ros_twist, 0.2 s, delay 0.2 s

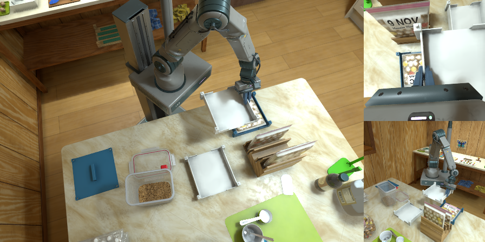R 432 159 209, 34 -20 -92, -52 -86 0, 5. Base. Camera 595 -475 1196, -30 31 -90, 75 67 -2

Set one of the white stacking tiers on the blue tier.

twist: {linear: {x: -0.050, y: 0.115, z: -0.170}, angular: {x: 0.00, y: 0.00, z: 0.00}}
gripper: {position: 0.000}
cmd_vel: {linear: {x: 0.000, y: 0.000}, angular: {z: 0.00}}
